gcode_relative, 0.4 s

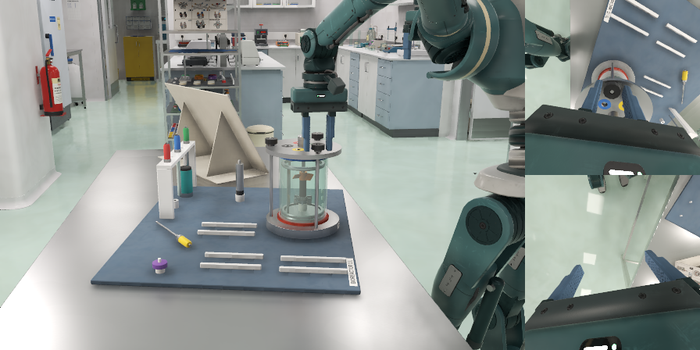R 407 -88 378, 0 0 -100, 0 100 0, 110. L 162 464 221, 0 0 -100, 44 90 -1, 36. Base. Camera -744 1142 474, 83 -49 -27, -51 -86 0

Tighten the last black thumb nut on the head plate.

T2 G91 G1 X-0.2 Y0.2 Z0.3 A0.0 B0.0 C0.0 S0.4
